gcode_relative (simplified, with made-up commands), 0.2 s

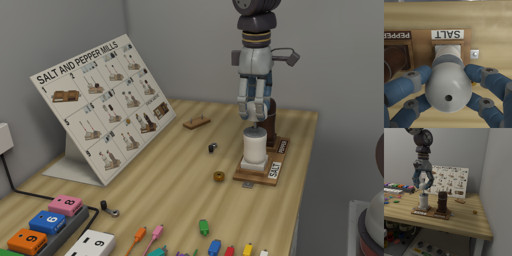R 611 -196 1013, 0 0 -100, -1 100 0, 34, tips 19 -25 146, 18 25 146, -18 26 146, -18 -25 146. Base. Camera 435 616 1376, 34 -83 -44, -93 -36 -6

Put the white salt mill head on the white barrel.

G91 G1 X0.6 Y-0.8 Z-26.2 A0.0 B0.0 C0.0 S19.4
